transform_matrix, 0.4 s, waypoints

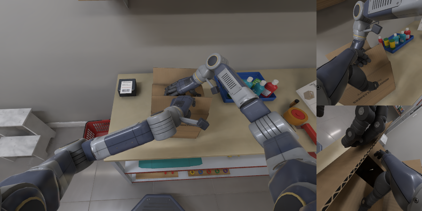R 575 -116 247, 8 0 -100, -13 99 -1, 96, tips 12 -37 105, 21 130 107, 4 131 108, -12 130 105, -31 125 83. L 443 -128 321, 19 -40 -90, -93 23 -29, 62, tips 15 -8 125, 21 -85 126, 4 -85 126, -12 -84 122, -27 -86 109. Base. Head 1 53. Camera 106 1 824, 60 1 -80, 1 -100 0
right matrix: -0.989 -0.129 0.076 0.575 -0.130 0.992 -0.003 -0.116 -0.075 -0.013 -0.997 0.247; gripper: 0.096; thumb: 0.012 -0.037 0.105; index: 0.021 0.130 0.107; middle: 0.004 0.131 0.108; ring: -0.012 0.130 0.105; little: -0.031 0.125 0.083
left matrix: -0.323 -0.928 0.185 0.443 -0.889 0.230 -0.396 -0.128 0.325 -0.292 -0.899 0.321; gripper: 0.062; thumb: 0.015 -0.008 0.125; index: 0.021 -0.085 0.126; middle: 0.004 -0.085 0.126; ring: -0.012 -0.084 0.122; little: -0.027 -0.086 0.109
base: 0.000 0.000 0.000
head: 0.010 0.931

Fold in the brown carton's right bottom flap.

right matrix: -0.990 -0.125 0.069 0.574 -0.125 0.992 0.009 -0.117 -0.070 0.000 -0.998 0.244; thumb: 0.019 -0.037 0.105; middle: 0.004 0.130 0.108; ring: -0.013 0.131 0.105; little: -0.031 0.126 0.083
left matrix: -0.330 -0.927 0.177 0.446 -0.886 0.240 -0.398 -0.129 0.326 -0.289 -0.900 0.318; gripper: 0.060; thumb: 0.015 -0.010 0.125; index: 0.021 -0.083 0.126; middle: 0.004 -0.083 0.126; ring: -0.013 -0.085 0.122; little: -0.028 -0.088 0.109
